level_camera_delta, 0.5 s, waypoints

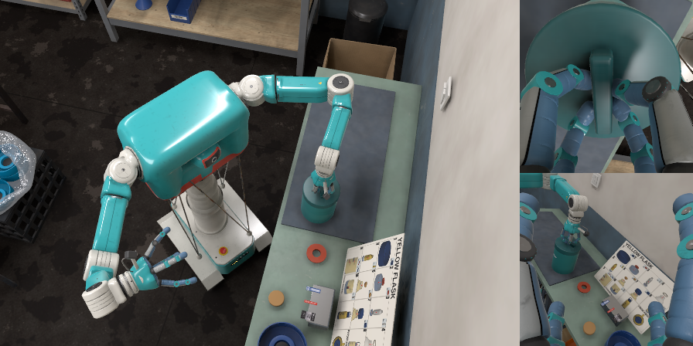R -233 1157 385, 84 10 54, 46 41 -79, 126, tips 0 -73 123, 72 0 123, 0 72 123, -72 0 123. L 189 1536 766, 0 100 0, -68 0 -73, 18, tips 0 12 122, 21 0 122, 0 -20 123, -13 0 122. Base. Camera 2495, -2 88 47, 100 2 0

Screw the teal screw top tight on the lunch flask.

R501500499500500500500 L501512502500596501485t500477483i464499475m500537472r535499472 B500500500
